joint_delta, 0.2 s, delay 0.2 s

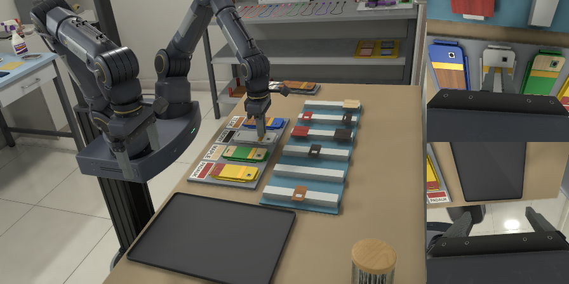R joints 8 2 -23 90 -17 78 -29, 340 -466 228, 0 0 -100, 1 -100 0, 110. L joints -27 46 0 93 -23 52 43, 463 10 41, 0 0 -100, 1 -100 0, 13. Torso joints 482. Base. Camera 866 -1118 712, -40 77 -50, 91 38 -14

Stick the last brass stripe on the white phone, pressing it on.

L501510498502498488502500 B500500500
